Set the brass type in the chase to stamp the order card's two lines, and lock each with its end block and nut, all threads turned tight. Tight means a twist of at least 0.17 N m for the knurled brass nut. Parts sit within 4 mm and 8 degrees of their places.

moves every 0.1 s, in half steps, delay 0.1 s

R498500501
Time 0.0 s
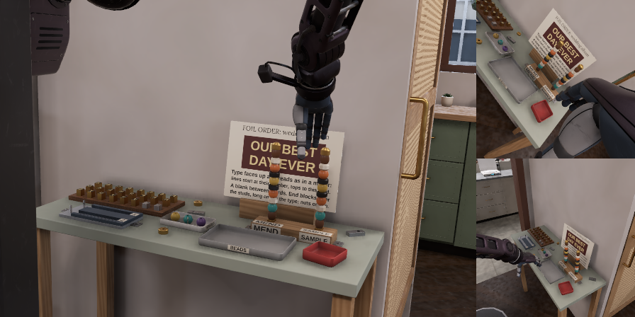C512 R531546486500600500513500599081t513490603i518589604m503590605r489590602l476588586e530458413

Rm500499500
Ri498500500m500484499r500491501l500498501
Ri496500500m500463488r500464495l502480506
Ri496500500m501453468r502446473l505455497
Ri497500500m502464463r502456456l506448473
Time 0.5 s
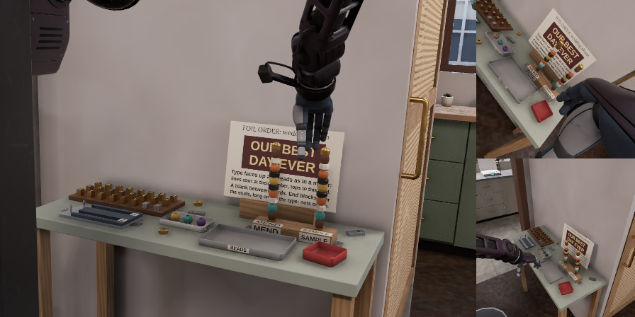C512 R531546486500600500513500599074t513490603i515589604m503562599r489566601l477576590e530458413

Rm501484473l504467460
Rm501496488
Rm500499494l500500488
Rm500500496r500500498
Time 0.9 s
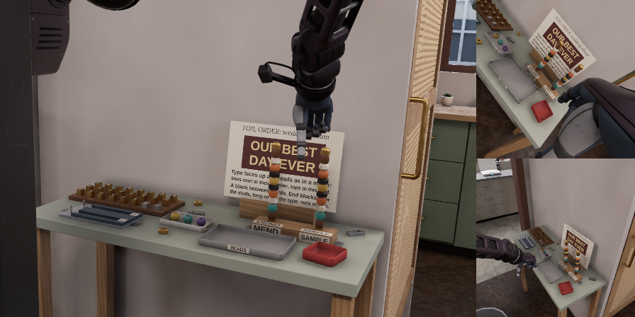C512 R531546486500600500513500599061t513489603i513589604m505537566r491533560l482533553e530458413

R495500503r500500498l500500498
R487506509499502504500
R473514521500504508500r500500498
R456522537500506515500
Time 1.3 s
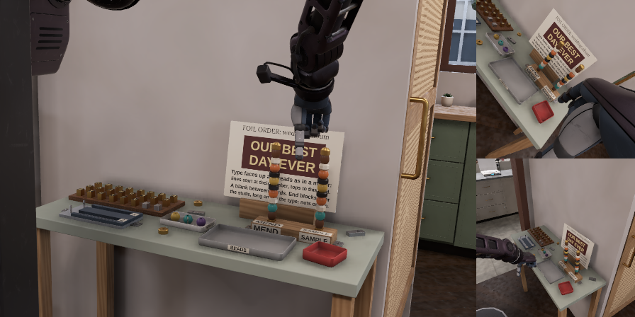C512 R530546487498600500513500599061t513489603i513589604m505537563r491533557l482533551e530459413

R437524553501506519500e521562529
R418524568498504520500r500501499e524578540
R404518581498502520500e524578561
R393506590496500520500e520570585
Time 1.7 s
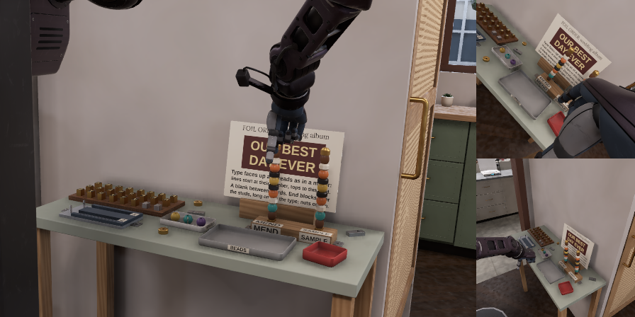C512 R517551498486599500517503599061t513489603i513589604m505537563r491533556l482533550e534470418

R386492593496498515500e515558600
R383476591496494507500e510548613
R391464585497492497500
R403452577499492489500e490510622
